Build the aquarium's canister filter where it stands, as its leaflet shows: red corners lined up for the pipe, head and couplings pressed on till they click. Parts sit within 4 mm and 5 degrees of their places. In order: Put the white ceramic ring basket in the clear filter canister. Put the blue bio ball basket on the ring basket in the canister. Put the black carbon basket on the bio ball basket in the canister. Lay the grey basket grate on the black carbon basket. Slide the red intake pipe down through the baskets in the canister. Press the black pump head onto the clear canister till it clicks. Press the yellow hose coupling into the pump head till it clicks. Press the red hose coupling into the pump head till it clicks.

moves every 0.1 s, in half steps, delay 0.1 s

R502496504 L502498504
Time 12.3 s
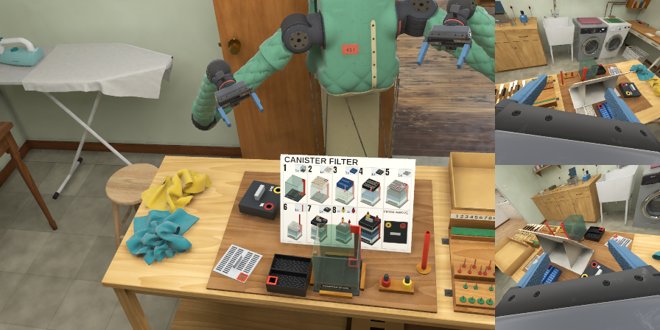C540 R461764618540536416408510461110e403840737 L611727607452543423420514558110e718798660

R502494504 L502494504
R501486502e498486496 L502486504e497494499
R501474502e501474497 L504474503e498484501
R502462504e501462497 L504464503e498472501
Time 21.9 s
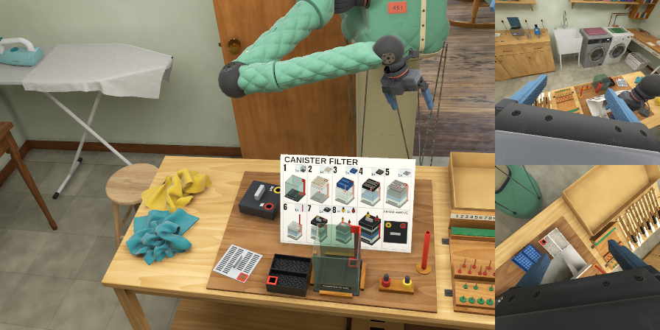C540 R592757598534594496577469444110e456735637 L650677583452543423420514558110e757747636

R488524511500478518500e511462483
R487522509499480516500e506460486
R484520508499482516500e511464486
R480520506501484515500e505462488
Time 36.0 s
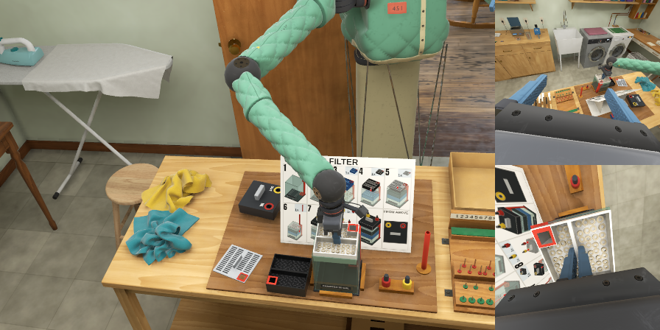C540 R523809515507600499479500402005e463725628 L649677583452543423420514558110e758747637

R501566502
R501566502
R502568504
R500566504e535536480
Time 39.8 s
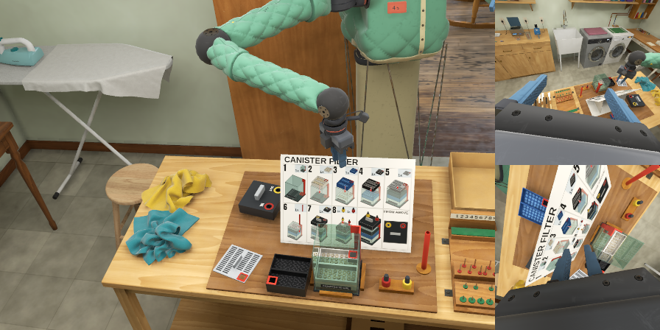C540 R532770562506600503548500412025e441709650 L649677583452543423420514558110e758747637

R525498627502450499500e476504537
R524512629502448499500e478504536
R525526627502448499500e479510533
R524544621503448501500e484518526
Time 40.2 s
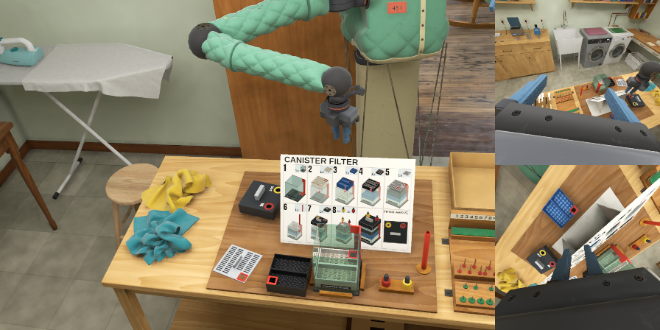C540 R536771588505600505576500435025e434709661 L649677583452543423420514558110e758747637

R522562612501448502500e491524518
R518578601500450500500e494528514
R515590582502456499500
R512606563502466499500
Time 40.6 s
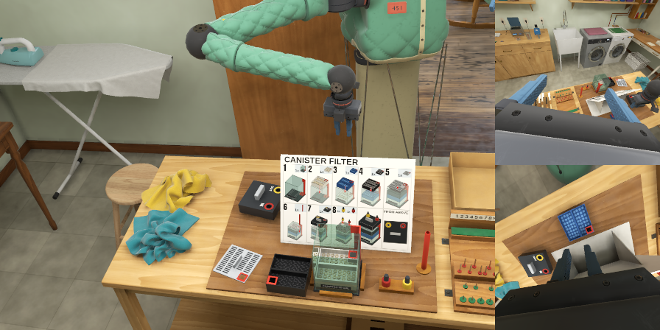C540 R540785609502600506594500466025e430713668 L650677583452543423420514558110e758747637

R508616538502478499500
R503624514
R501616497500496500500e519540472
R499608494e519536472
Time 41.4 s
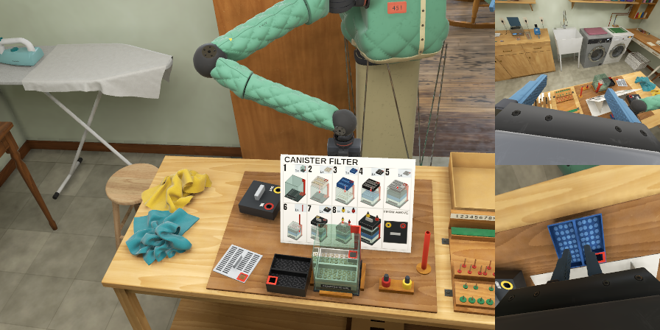C540 R541829614501600507598500480025e434729664 L649677583452543423420514558110e758747637

R502520499
R503506501
hold
hold
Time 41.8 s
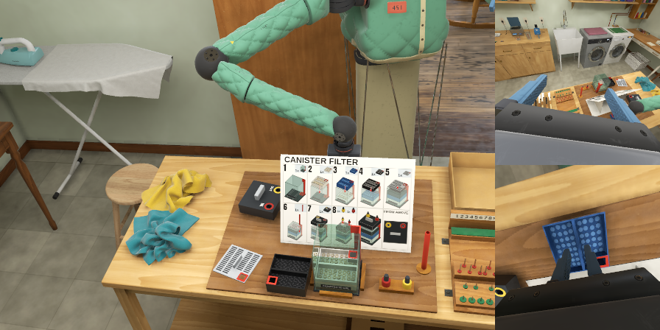C540 R541834613502600507598500480025e435731663 L649677583452543423420514558110e758747637

R503506501498502501500
R504518498
R504532500500502500500
R504538500500502500500
R503532501
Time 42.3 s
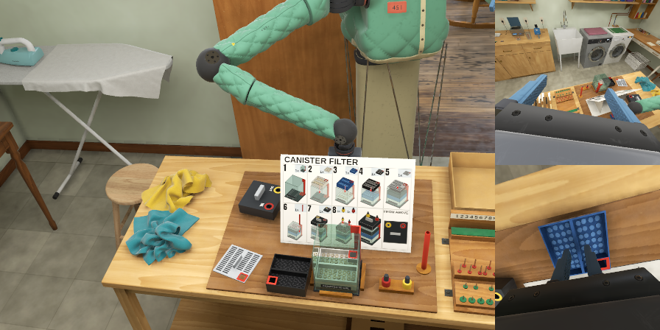C540 R541838613501600507598500479025e436733661 L649677583452543423420514558110e758747637

R502518504
R502506504
hold
hold
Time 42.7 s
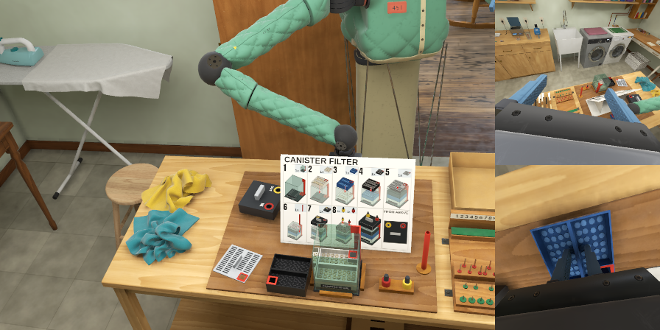C540 R541843613501600507598500478025e437736661 L649677583452543423420514558110e758747637

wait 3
R501498502
hold
R501498502
hold
hold
R503498501500500500474
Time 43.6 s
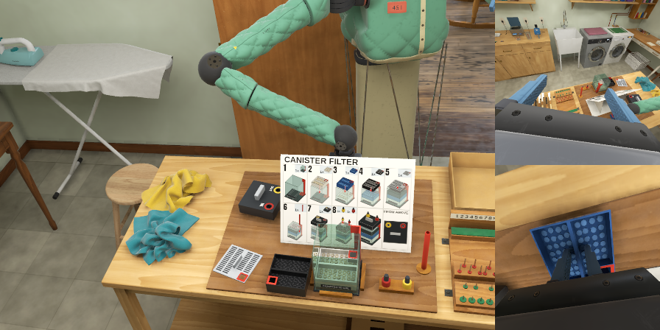C540 R541843613501600507598500478025e437736661 L649677583452543423420514558110e758747637

hold
hold
hold
hold
hold
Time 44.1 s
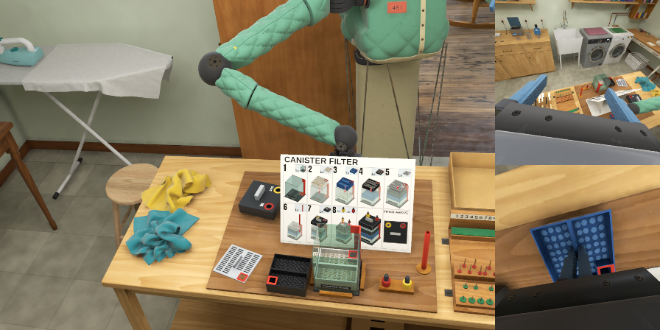C540 R541843613501600507598500478005e437736660 L649677583452543423420514558110e758747637

R502490504
R503476505
R503452505
R502424508e493472504
R504398512e488462508
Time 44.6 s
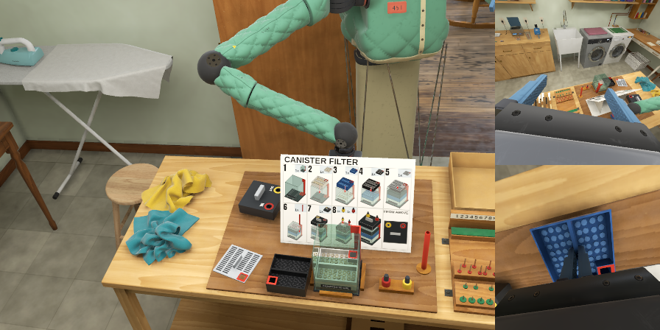C540 R541839613502600507598500478005e436734662 L649677583452543423420514558110e758747637

R506380515e486456512
R505370513500504500500e487454514
R504368512500508500500e489454513
R505370509500516500500
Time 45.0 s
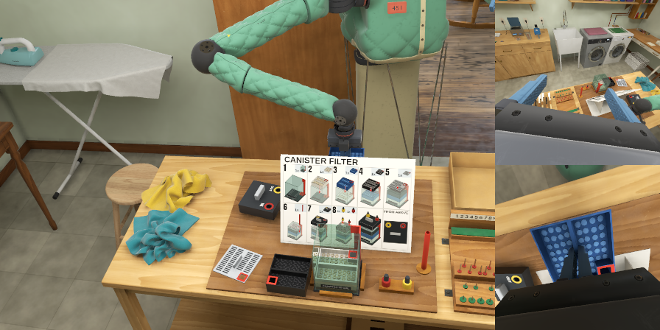C540 R542816615502600506597500477005e432725666 L649677583452543423420514558110e758747637

R504368503500530500500
R502368495500546500500
R501370488500564500500e496462505
R501372484500578500500e499460498
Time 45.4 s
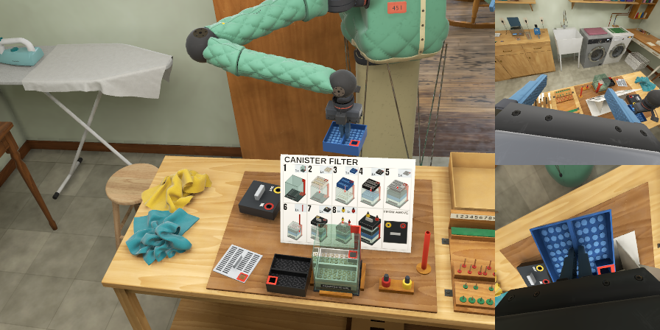C540 R542789616503600505591499457005e429716671 L649677583452543423420514558110e758747637

R500376478500586500500e504464494
R498382470498590501500e506466490 Le497508499
R496390462498590501500e506464486
R494396454498590501500
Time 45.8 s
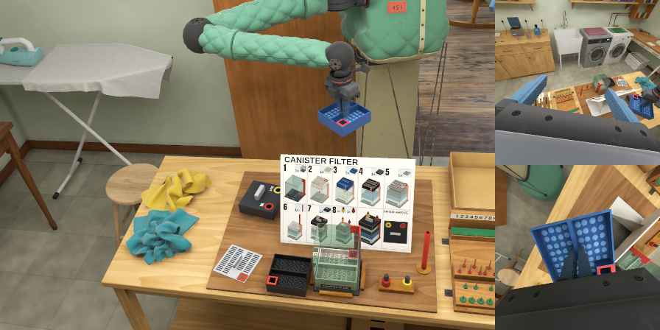C540 R541763611505600502550499413005e429708672 L649677583452543423420514558110e758747637

R492398446498594501500
R489412438498592501500
R487420430498592501500e525470460
R488434423499592503500e526470455
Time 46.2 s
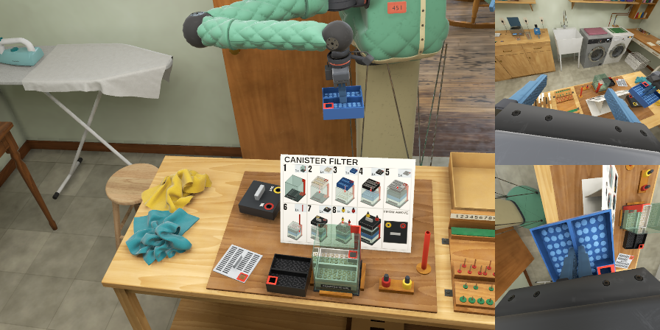C540 R539743599505600498485498401005e431702668 L649677583452543423420514558110e758747637

R485446413499594503500e535474446
R483470410499590503500e535484446
R482486404499592503500e537484445
R482504404499592503500
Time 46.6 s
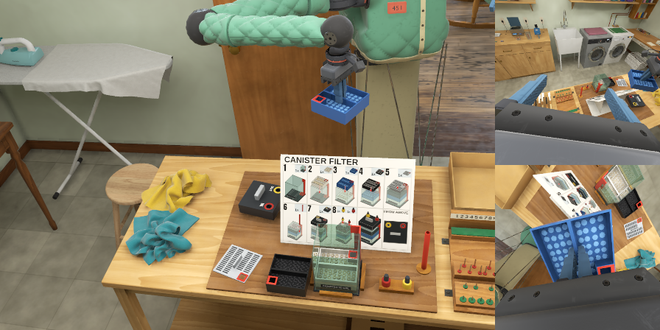C540 R535733581501600496427498432005e436696660 L650677583452543423420514558110e758747637

R482520408497590504500
R482536408499594503500
R483550414499592503500
R485560418501592502500e541514445
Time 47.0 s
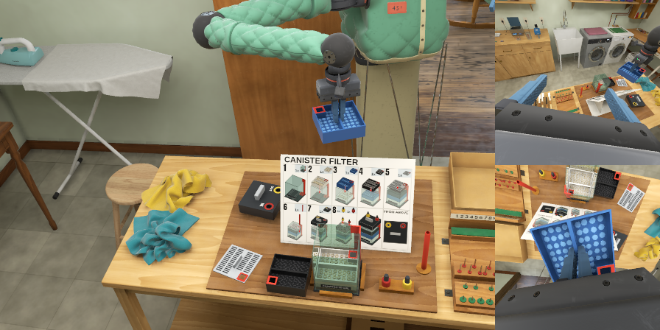C540 R531737561497600497400497493005e442695651 L649677583452543423420514558110e758747637

R485568422501590502500e542514447
R487574426501592502500
R487580430499592503500
R490584433501592502500
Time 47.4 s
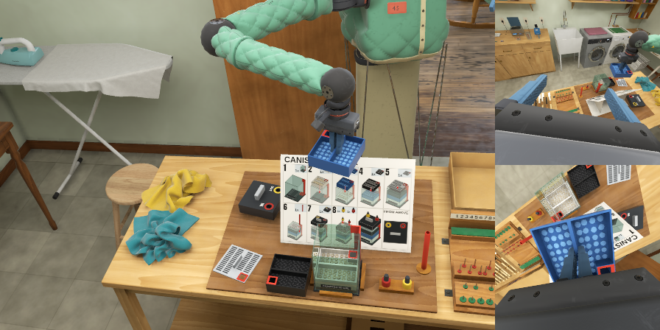C540 R527751543495600502417495556005e449698641 L649677583452543423420514558110e758747637

R490588437500592500500
R490596440500592500500e547544451
R490600442500588500500e550542452
R491598446500576500500
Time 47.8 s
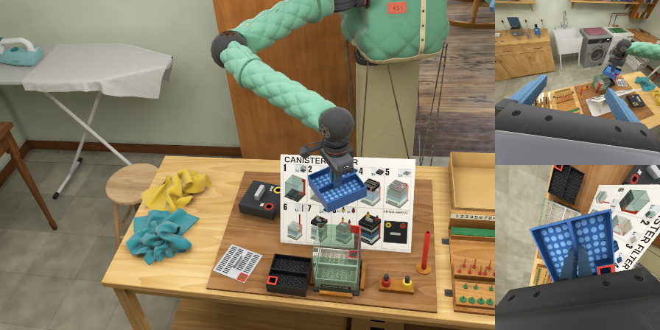C540 R525769529497600505471494596005e456706633 L649677583452543423420514558110e758746637

R493596452500558500500
R494586462498540501500
R496572475498524501500
R498550487498512501500
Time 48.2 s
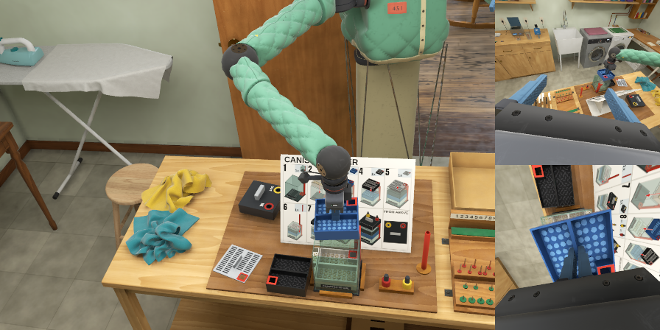C540 R523790518500600507516493599005e464714627 L649677583452543423420514558110e758746637

R500534496
R500518500
hold
hold
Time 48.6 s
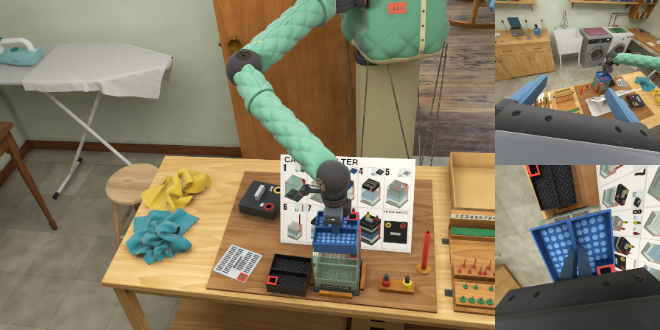C540 R522798516500600506521494598005e466718625 L649677583452543423420514558110e758746637

hold
R504498503
R505502502501500497500
R505504502
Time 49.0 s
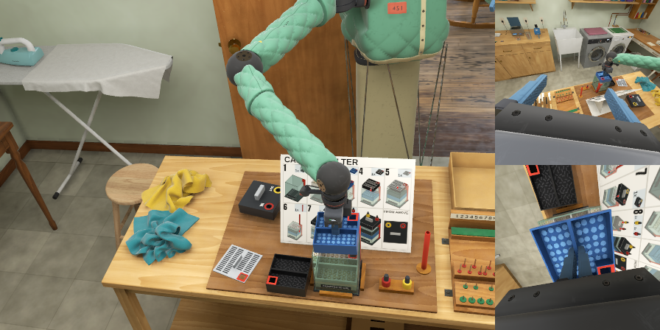C540 R523799516500600506521494598005e466718625 L650677583452543423420514558110e758747637

R504506503
R501506502
R496504500
R495500498
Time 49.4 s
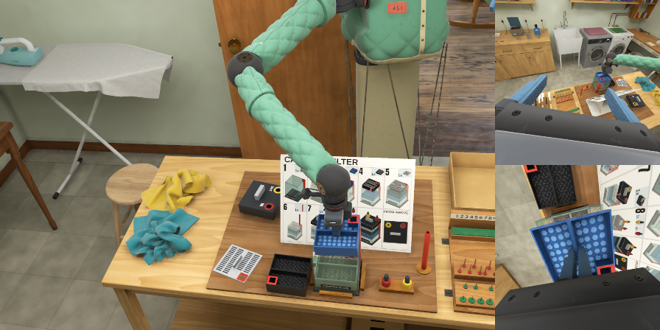C540 R523801515501600506521493598005e466719625 L650677583452543423420514558110e758747637

R495500498
R498502501499500503500
R501504502497498504500
R504506503496498505500
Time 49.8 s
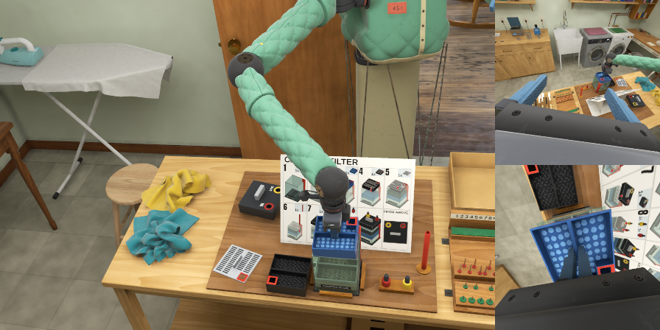C540 R522802515500600506521494598005e467720625 L649677583452543423420514558110e758747637

R504506503494500505500
R504506503495500507500
R505506504496500506500
R505506504497500504500
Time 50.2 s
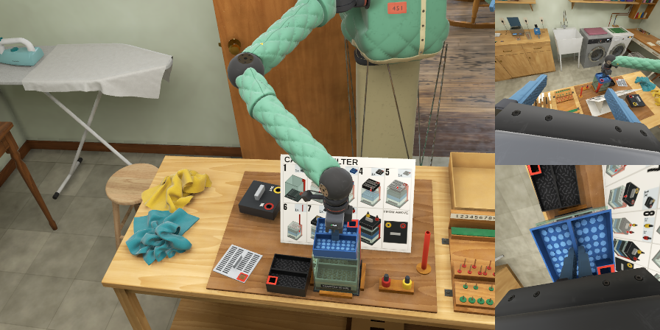C540 R522805515496600503521498598005e467720625 L650677583452543423420514558110e758747637

R505506504497500504500
R504502503
R504498503
R504496503
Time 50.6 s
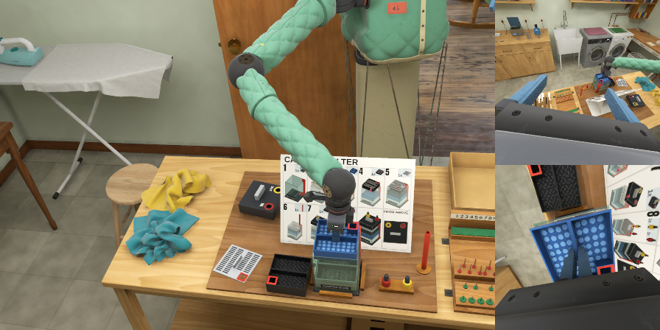C540 R522807515494600502521500598005e467720624 L649677583452543423420514558110e758747637

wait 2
R504502503
R504514503
R504534503
R504550503
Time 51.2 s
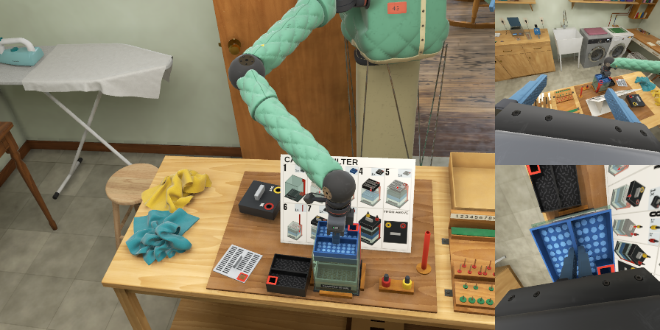C540 R522809515494600502521500598005e467721624 L649677583452543423420514558110e758747637

R504562503e531534482
R504564503
R505556502498500501500
R505548504
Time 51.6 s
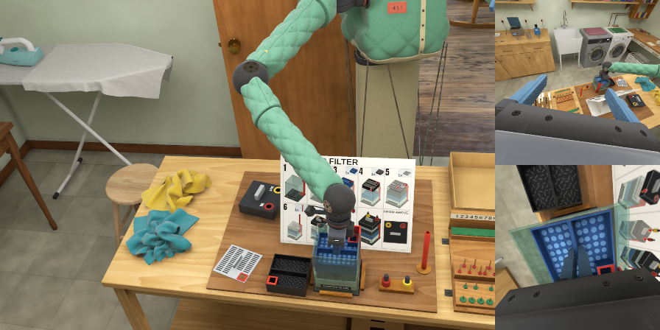C540 R522822515494600502521500598005e470726623 L649677583452543423420514558110e758746637

R504532503
R504520503
R504508503
hold
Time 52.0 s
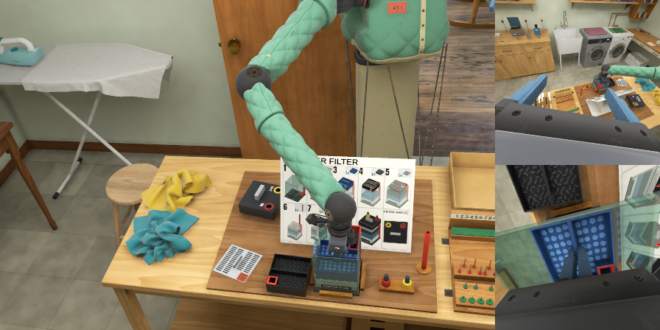C540 R522829515493600501521500598005e471730622 L649677583452543423420514558110e758746637

hold
R502494504
hold
hold
hold
R502494504
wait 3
R501496502500500500521
hold
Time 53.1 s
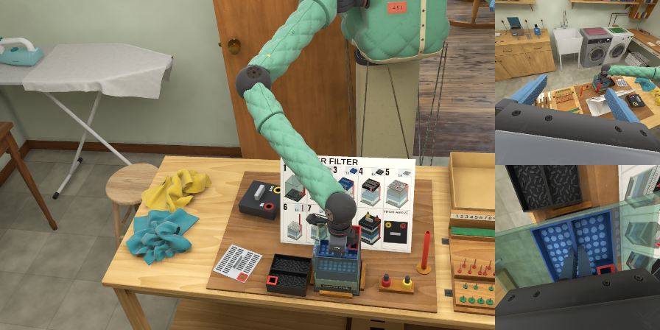C540 R522829516493600501521500598005e471731622 L650677583452543423420514558110e758746637

hold
hold
hold
R501486502
R503472501
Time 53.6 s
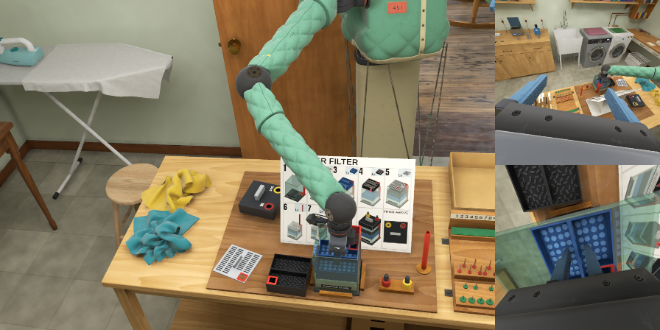C540 R522829515493600501521500598026e471731622 L650677583452543423420514558110e758746637

R503446501
R502424504
R502406504
R502400504
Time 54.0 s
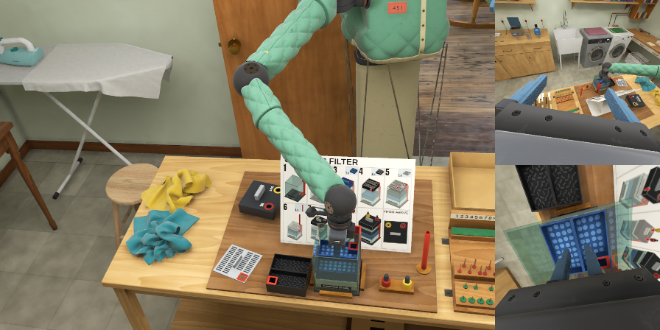C540 R523820515493600501521500598026e469726623 L650677583452543423420514558110e758746637

R490404503
R477416503
R450444503501502502500e495480503
R424472505501504502500e488492508
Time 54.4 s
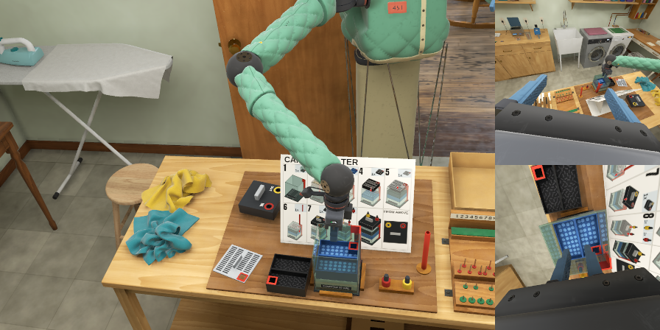C540 R520801516493600501521500598026e465718626 L650677583452543423420514558110e758746637

R403510507501504502500e486510512
R397542506501504502500e490524512
R404570506501504502500
R420592507499504503500
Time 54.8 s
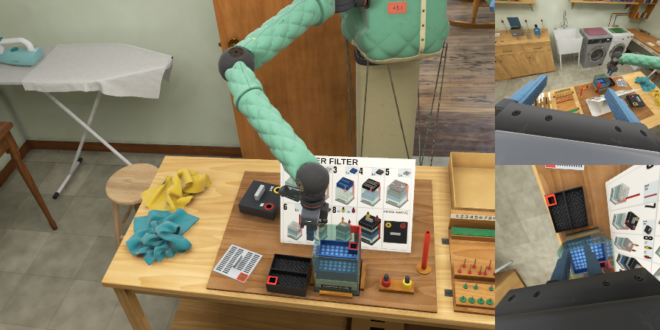C540 R502802516492600502524500597026e459718631 L650677583452543423420514558110e758746637

R443596507500502504500
R460592505500502504500
R478578505
R487564505
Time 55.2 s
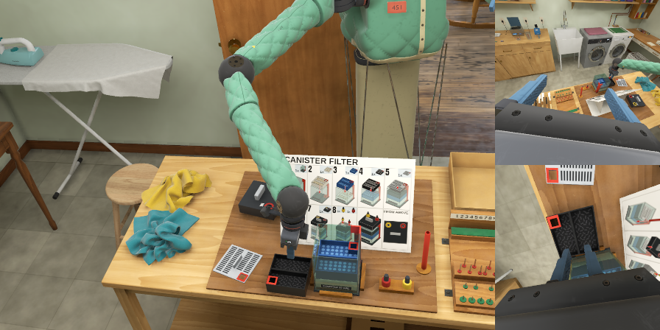C540 R488822517490600503525500597026e459726632 L649677583452543423420514558110e758746637

R496544505
R498526505
R499510503
R501500502
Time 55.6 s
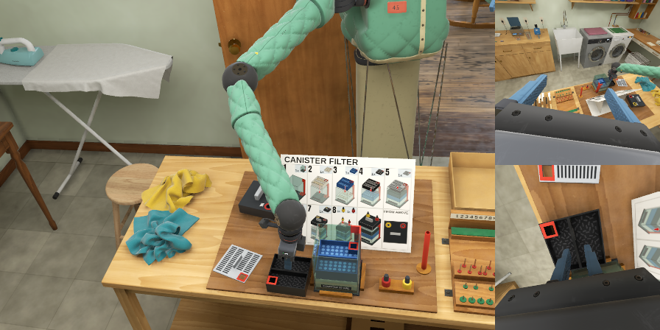C540 R486833517490599503526500597026e460732632 L649677583452543423420514558110e758746637

hold
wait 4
R502494504
hold
hold
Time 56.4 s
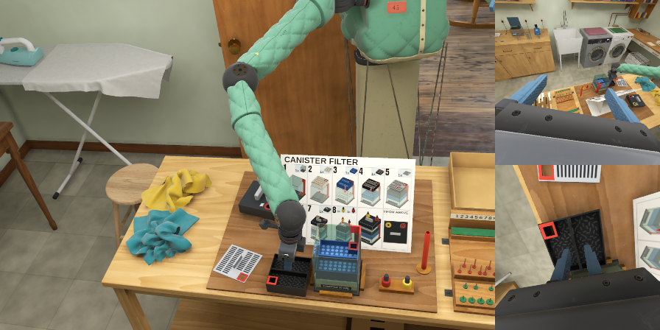C540 R486834517490599502526500597026e460732632 L649677583452543423420514558110e758746637

hold
R498506501
R495518498
R495530498
R493536499
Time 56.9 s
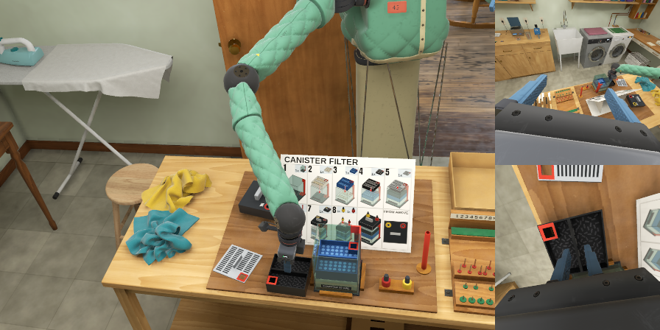C540 R485837517490599503526500597026e461733631 L649677583452543423420514558110e758746637

R496528500
R498516501
R502506504
hold
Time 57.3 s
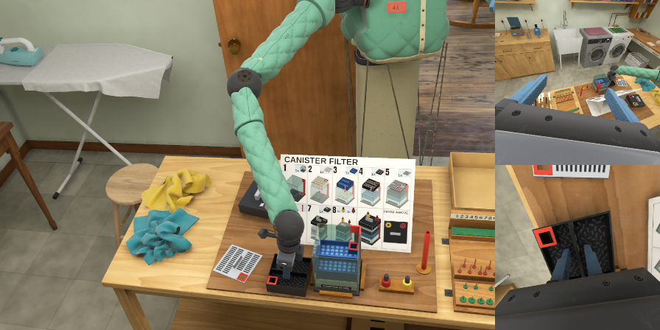C540 R484843517490599503526500597026e463737630 L649677583452543423420514558110e758746637

hold
hold
R503496501500500500474
hold
hold
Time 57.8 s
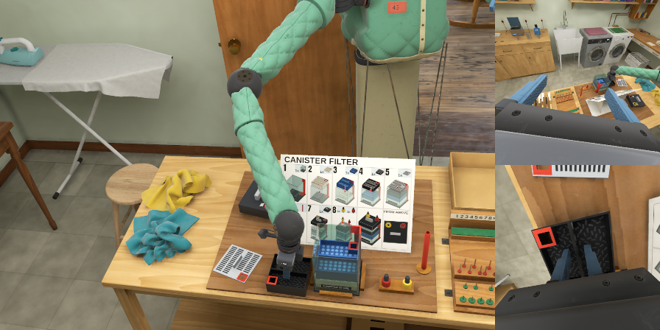C540 R484843517490599503526500597020e463737630 L649677583452543423420514558110e758746637

hold
R500492504
R493482504
R486466503
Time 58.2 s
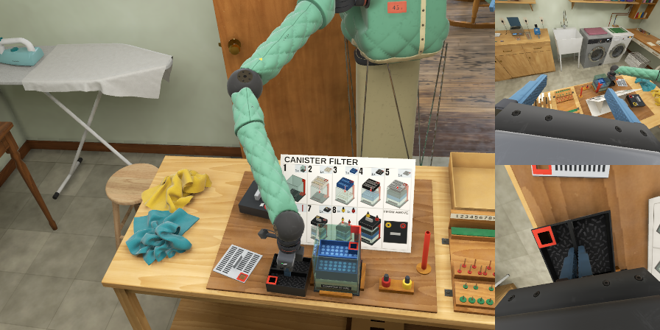C540 R484843517490599503526500597005e463737630 L649677583452543423420514558110e758746637

R477438503500498500500e501478493
R469416505500490500500
R463400503500468500500
R468400503502444499500
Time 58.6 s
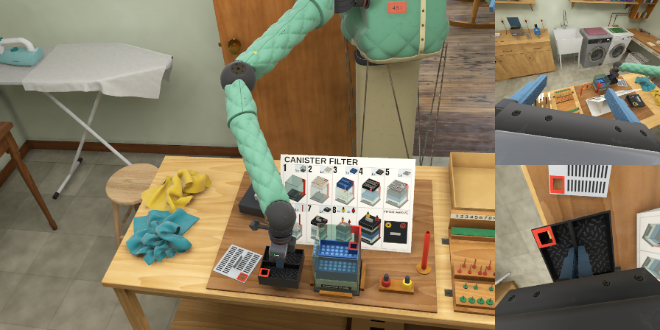C540 R478830517490599502520500598005e459731633 L649677583452543423420514558110e758746637

R478404500502424499500
R490408498502410499500
R504416500502404499500
R518422500502404499500e503476492
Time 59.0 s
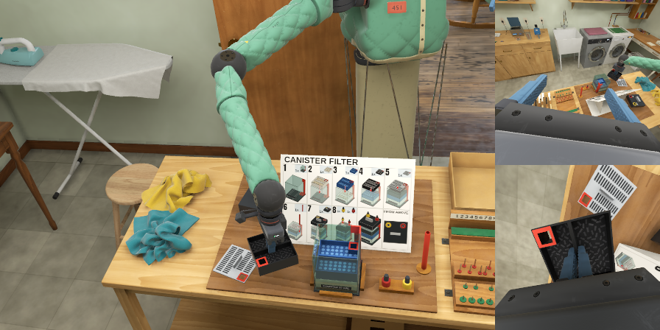C540 R474812517491600498463499593005e452723638 L649677583452543423420514558110e758747637

R531430500503404501500e508478489
R545436500503404501500e515484481
R555448501503406501500e517494480
R564456501503404501500e520492478
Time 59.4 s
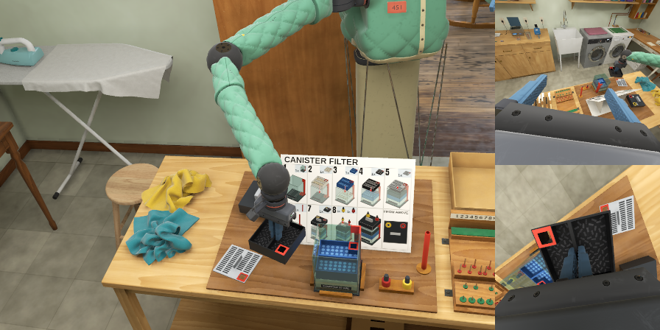C540 R481798516494600494412497547005e450717640 L650677583452543423420514558110e758747637

R568468501503404501500e528498468
R573470498503404501500
R577482501501404502500
R575488502501406502500
